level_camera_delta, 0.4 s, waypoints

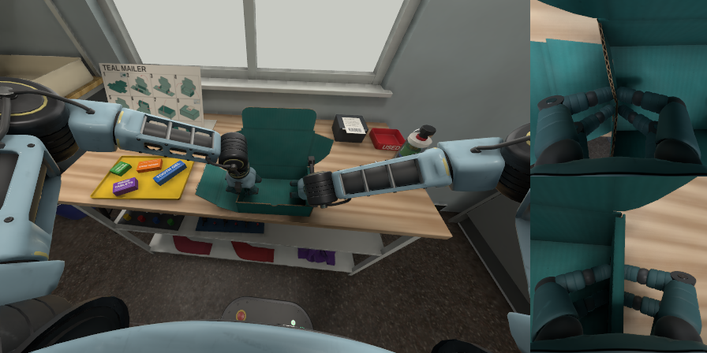R 151 500 361, 13 80 58, 99 -14 -3, 5, tips 19 -14 108, 19 7 107, -19 4 105, -19 -18 108. L -68 489 351, 2 97 23, 100 0 -9, 0, tips 19 3 110, 19 -11 110, -19 -13 125, -19 6 125. Base. Head 6 50. Camera 521, 0 77 64, 100 0 0

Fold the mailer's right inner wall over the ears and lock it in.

R500512504504503496495t500504498i500495498m500498500r500501499 L500503500499500500500t500493503i500501504m500489504r500509505
